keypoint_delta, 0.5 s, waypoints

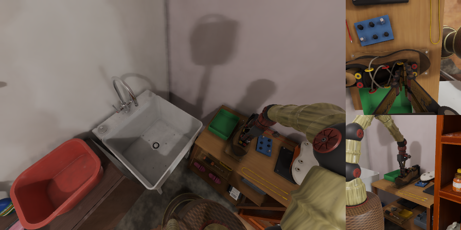R 467 737 341, 1 100 0, -63 0 -77, 1. Base. Head 39 54. Camera 841, 0 81 59, 100 0 0

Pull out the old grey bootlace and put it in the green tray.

R496303503496501497502501504 B500500500 E500500
